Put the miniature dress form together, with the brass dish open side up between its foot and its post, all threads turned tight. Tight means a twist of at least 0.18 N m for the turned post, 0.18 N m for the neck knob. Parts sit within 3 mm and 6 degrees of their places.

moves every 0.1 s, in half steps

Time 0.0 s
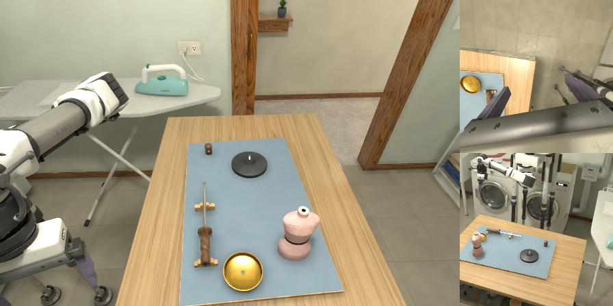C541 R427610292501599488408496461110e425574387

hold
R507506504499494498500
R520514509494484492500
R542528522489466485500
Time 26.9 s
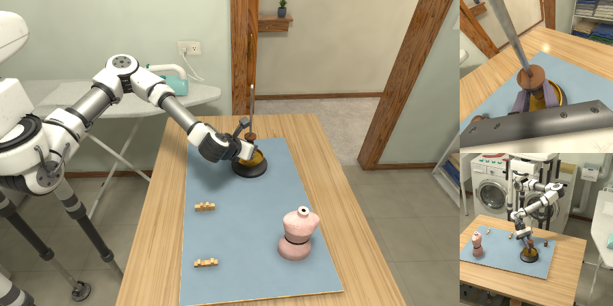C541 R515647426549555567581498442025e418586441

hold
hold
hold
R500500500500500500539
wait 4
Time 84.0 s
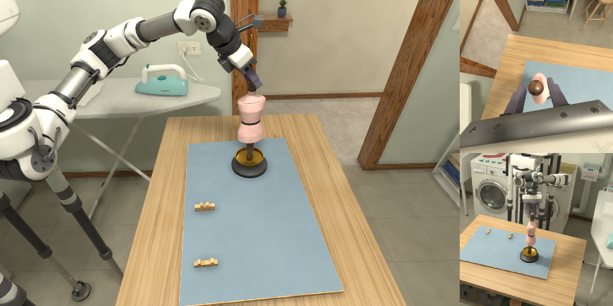C541 R515587425549584525545500411049e407569443

hold
hold
hold
R500502500493478504500
R498504501485454511500
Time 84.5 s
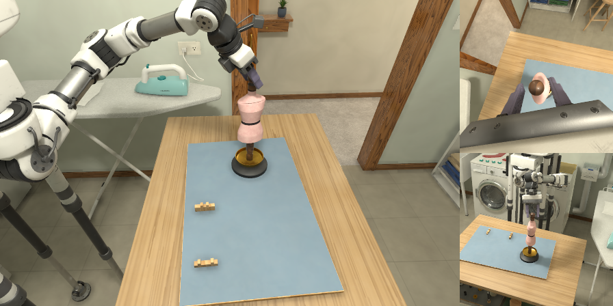C541 R515588425545585526553498415050e408568442

R498504500475424517500
R496502501469402519500
R494498499464388520500
R494498499465384518500
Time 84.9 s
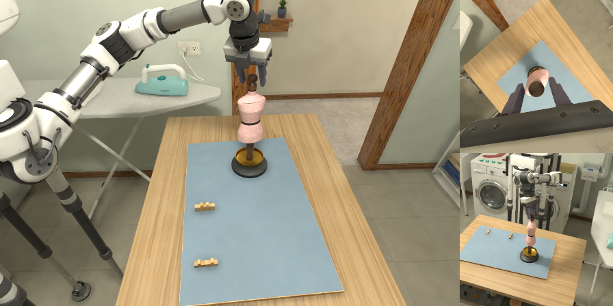C541 R514588425513596526595496468050e421561435

R495498497467384509500
R497500497471384499500
R499500498473382492500
R500500498476384490500
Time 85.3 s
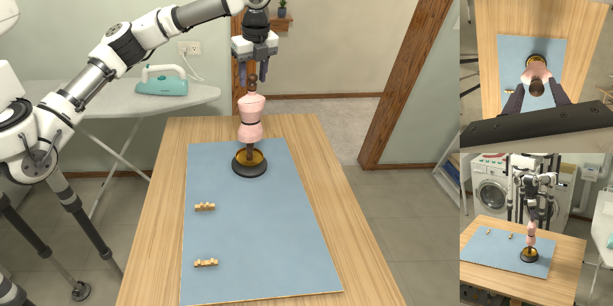C541 R513588425498600509588497547050e430561430

R500500498480404491500
R500500498485430492500
R500500498493462496500e497510505
R500500498498484500500
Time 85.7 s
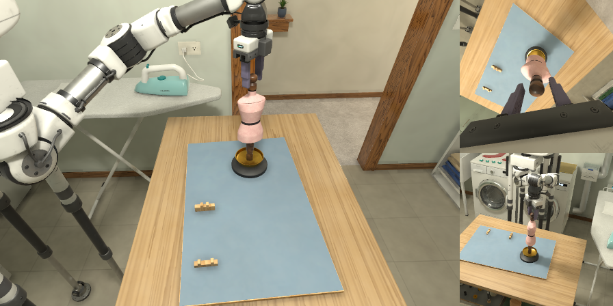C541 R513588424500600500561500579050e429562431

hold
hold
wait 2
R500502500500500500460
R500502500500500500460
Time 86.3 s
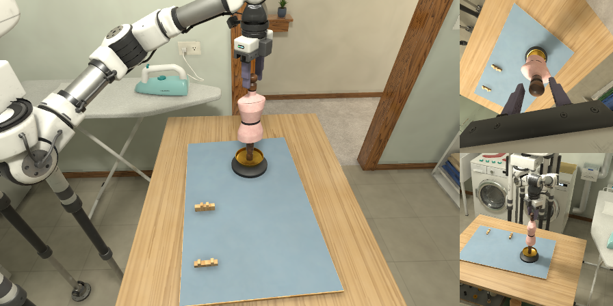C541 R513588424500600500561500580050e429562431

R500500502500500500460
hold
R500500500500500500463
hold
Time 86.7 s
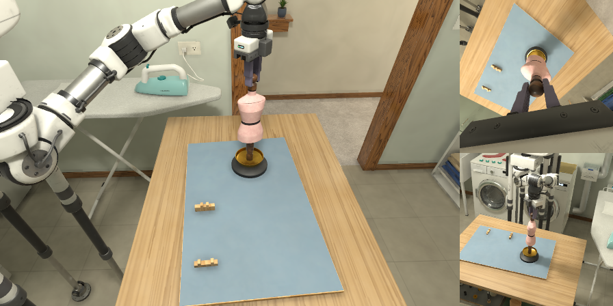C541 R513588424500600500561500580026e429562431

R500500500500510500500
R500500500500550500500
R500500500500594500500
R500500500500622500500e496494501
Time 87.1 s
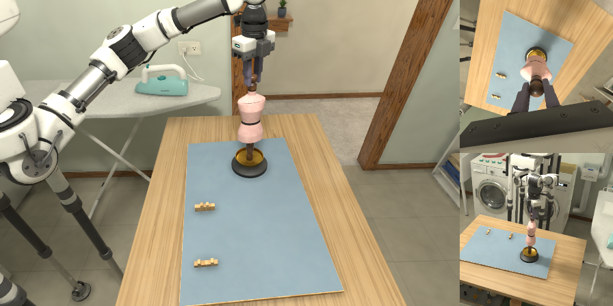C541 R513588424500600500582500557026e429563431

R500500500500628500500
R500502500500630500500
R500502500500630500500
R500500502502630500500e496494499
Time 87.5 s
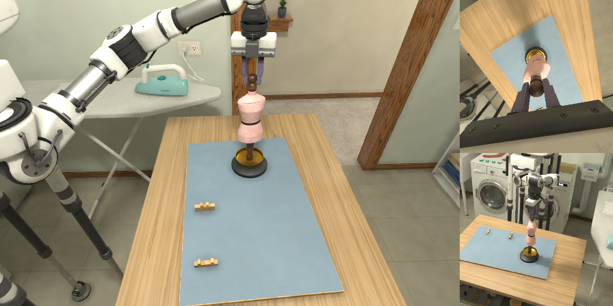C541 R513588424500600500596500472026e429563431

R500500502502628500500
R500502502502628500500
R500502502501630502500
R500500502501630502500e499492496
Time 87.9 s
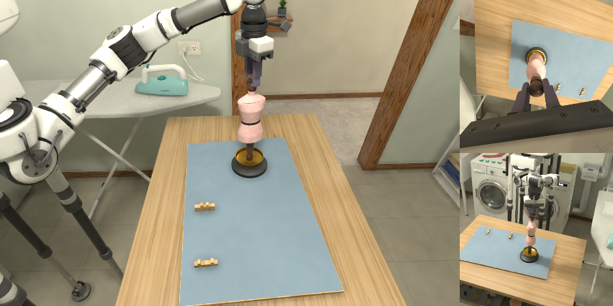C541 R513588424500600499539499408026e429563431

R500500502501628502500
R500502502502628500500
R501502502502630500500
R501502502502630500500e502502500
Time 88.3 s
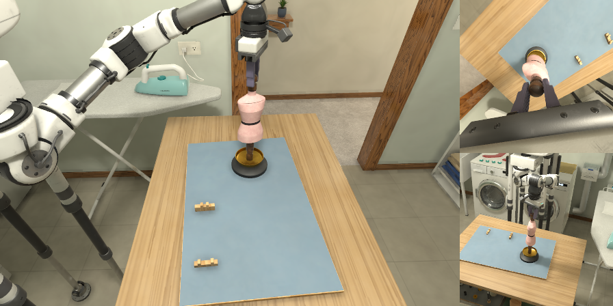C541 R513588424500600499453499412026e430563431

R501500502502628500500e495486497
R501502502502628499500
R501502502502630499500
R502502500502630499500
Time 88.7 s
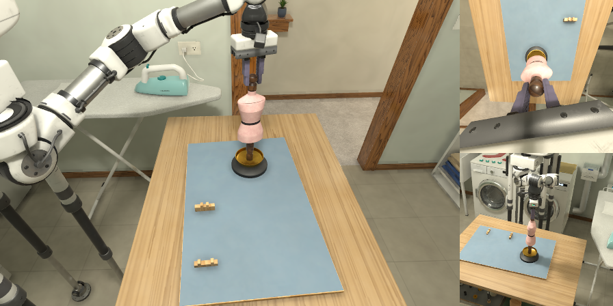C541 R513588424499600499402499480026e429563431

R502502500502630499500e500496500
R502502500502628499500e492490500
R502502500500628498500
R502502500500630500500
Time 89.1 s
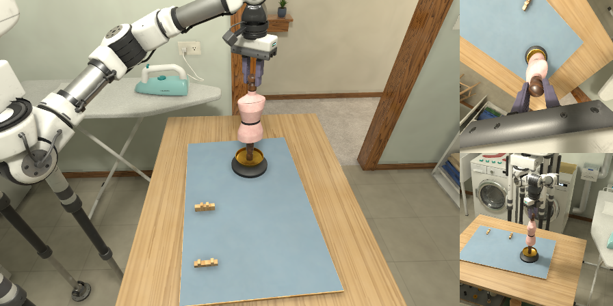C541 R513588424500600500422500563026e429562431

R502502500500622500513
R500502500500580500500
R500502500500534500500
hold
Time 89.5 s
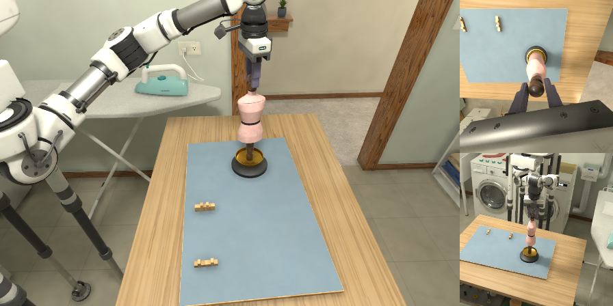C541 R513588424500600500470500595038e430564431

hold
R500498498
hold
hold
hold
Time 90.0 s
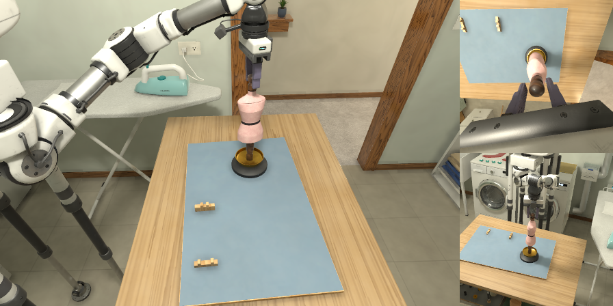C541 R513588424500600500470500595039e430564431

R500500502500452500500
R500500502500402500500
R502500500500372498500
R502500500500370498500
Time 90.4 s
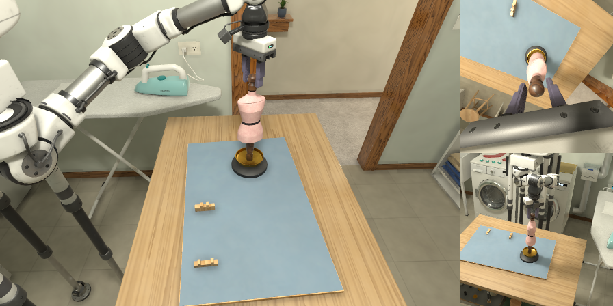C541 R513588424500600500426500567039e429562431

R500500500500372500500
R500500502498372500500
R500500502499370498500
R500498502500370498500
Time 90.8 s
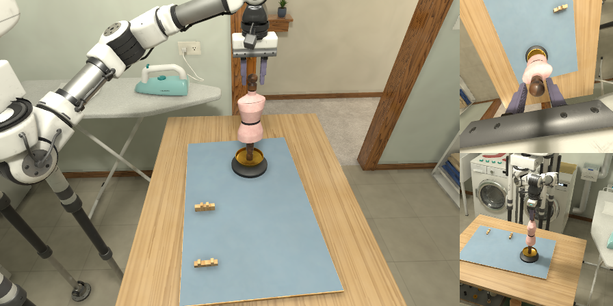C541 R514588425500600500401500485039e428560430

R500500502500372500500
R500500500498372500500
R500500500499370498500
R500498500500370498500
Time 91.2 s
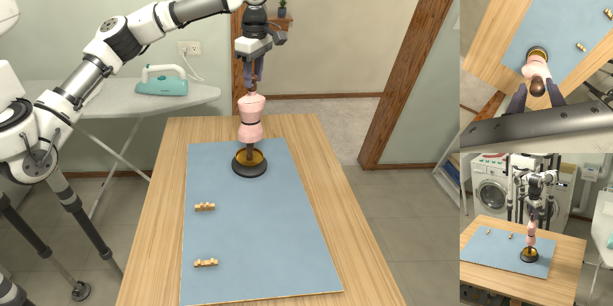C541 R514589425500600500449500414039e427557429

R498498501500372500500
R500500500498372500500e490474489
R500500500499370498500
R500500500500370498500e496494499
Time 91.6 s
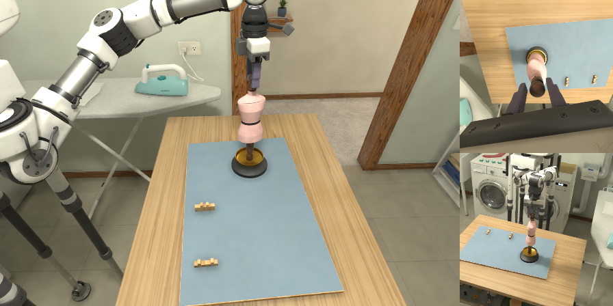C541 R513588425500600500535500406039e425552427

R498500500500372500500
R500502500498372500500e501506502
R500498500500370500500e498500500
R499500498500370498500
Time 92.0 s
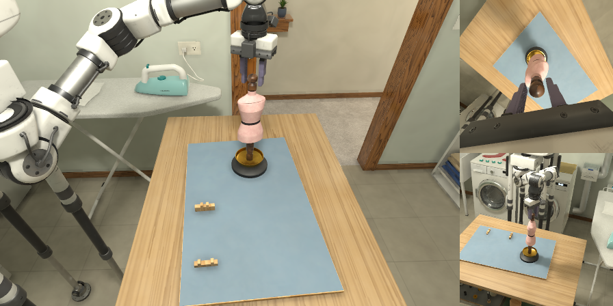C541 R513588425500600500595500468039e425552428

R500500498500372498500e500502502
R500500500498372500500
R502500500498372500500
R500498500500378500461
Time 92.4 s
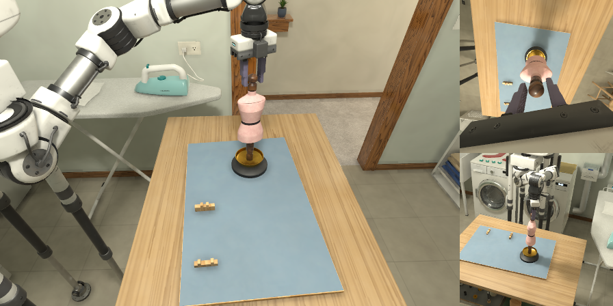C541 R513588425500600500585500553039e425551427

R500500498500420498500
R500500498500466498500
R500502500
hold
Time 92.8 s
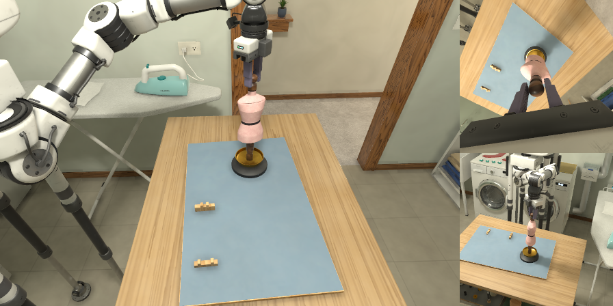C541 R513588424500600500561499579027e424549426

hold
R500500500500508502500
R500500500500550502500
R500500500500596502500
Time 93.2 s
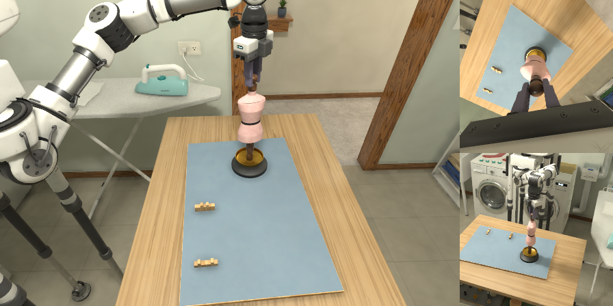C541 R513588424500600500570500572026e425549426

R500500502500622502500
R498500501500628502500
R498500501500628502500
R500500502501630502500
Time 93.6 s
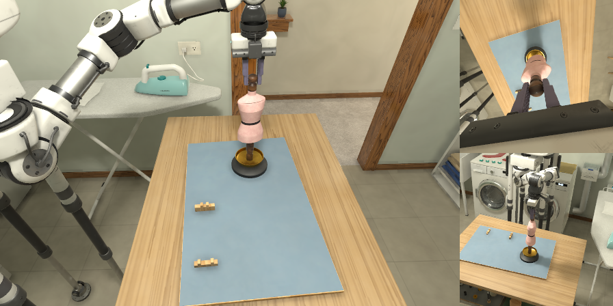C541 R513588424501600500600499494026e425554429

R500502502501630502500
R500502502501628502500
R500502502503628503500
R500502502503628503500
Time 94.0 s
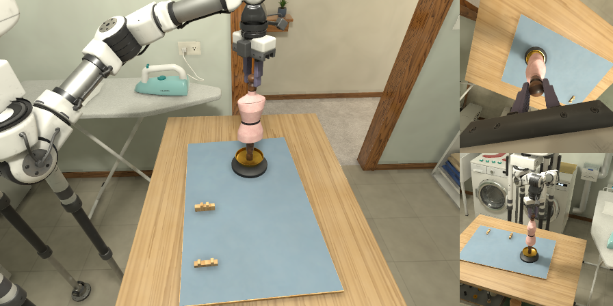C541 R513588424501600499559499419026e427558430

R500502502503630503500
R501502502504630501500
R501502502504630501500
R501502502504628501500
